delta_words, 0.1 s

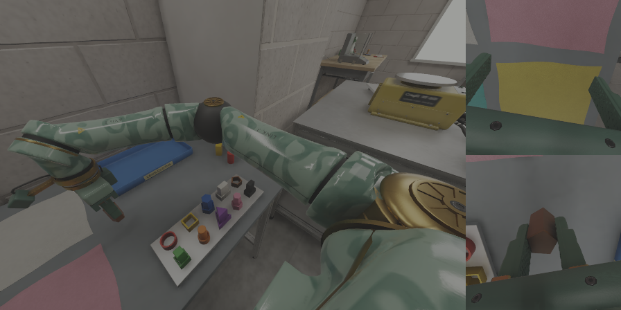R -316 368 222, 0 100 0, -84 0 53, 27. L -442 280 -58, 1 100 -1, 61 -1 -79, 110. Base. Camera 460, 0 63 77, 100 0 0

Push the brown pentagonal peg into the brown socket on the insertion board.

R right 10 up 32 away 4 tipaway 0 close 27 L right 0 B500500500
